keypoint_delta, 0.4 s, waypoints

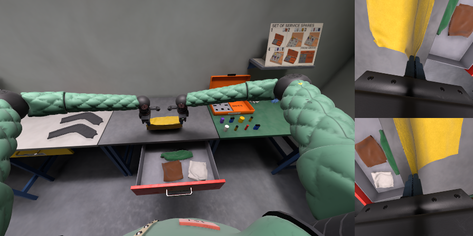R 32 642 606, -1 100 9, -7 -9 99, 1. L -209 641 590, 0 100 9, 7 9 -99, 2. Base. Head -5 44. Camera 1580, 0 70 71, 100 0 0

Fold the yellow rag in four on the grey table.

R525501476499499507500500498 L525501475499499508500499499 E499500
